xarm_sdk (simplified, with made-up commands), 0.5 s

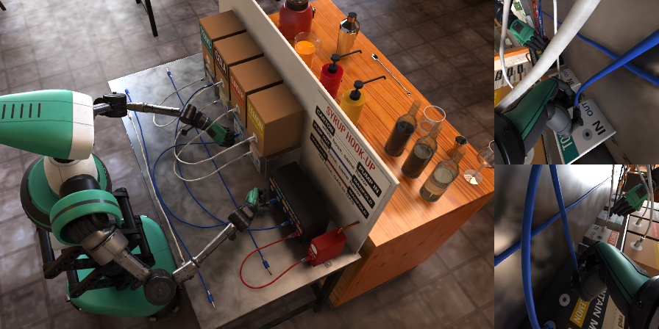R 653 -252 849, 85 -9 -52, 0 98 -18, 0, tips 18 35 107, 19 56 108, 6 44 71, -10 40 63, -21 39 57. L 652 89 855, 85 8 -53, 0 99 16, 2, tips 15 -34 107, 19 -57 109, 6 -43 69, -10 -40 62, -21 -39 56. Base. Camera 284 -882 2192, 23 51 -83, 91 -41 0
right.set_servo_cartesian([653.0, -252.5, 848.8, -161.2, 56.4, -164.1])
right.set_gripper_position(0)
right.move_thumb(17.7, 34.8, 106.5)
right.move_index(18.7, 55.6, 108.3)
right.move_middle(6.5, 43.9, 71.2)
right.move_ring(-9.9, 40.1, 63.4)
right.move_little(-21.5, 39.5, 57.3)
left.set_servo_cartesian([652.0, 89.0, 855.5, 162.9, 56.5, 165.5])
left.set_gripper_position(14)
left.move_thumb(15.5, -33.8, 106.8)
left.move_index(19.1, -57.3, 109.4)
left.move_middle(6.5, -43.4, 69.4)
left.move_ring(-9.7, -39.9, 61.8)
left.move_little(-20.6, -39.0, 55.7)
base.move(0.0, 0.0, 0.0)

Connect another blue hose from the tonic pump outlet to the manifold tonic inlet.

right.set_servo_cartesian([658.0, -252.5, 849.5, -161.3, 56.2, -164.6])
right.move_thumb(20.5, 57.5, 91.5)
right.move_index(23.5, 34.5, 92.3)
right.move_middle(6.5, 43.9, 66.3)
right.move_ring(-9.8, 40.0, 58.8)
right.move_little(-20.0, 39.5, 54.5)
left.set_servo_cartesian([659.6, 89.1, 857.4, 162.7, 56.6, 165.4])
left.set_gripper_position(0)
left.move_thumb(20.9, -55.9, 92.1)
left.move_index(24.1, -34.3, 91.4)
left.move_middle(6.5, -43.4, 64.5)
left.move_ring(-9.6, -40.8, 57.5)
left.move_little(-20.5, -39.1, 52.7)
